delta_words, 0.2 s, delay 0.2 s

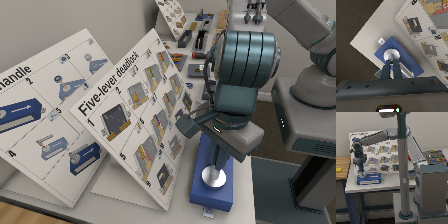R 97 338 248, -1 100 1, -60 -1 80, 7. Base. Camera 452, -1 64 77, 100 2 0

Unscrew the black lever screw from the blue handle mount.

R near 1 cw 4 open 15 B500500500
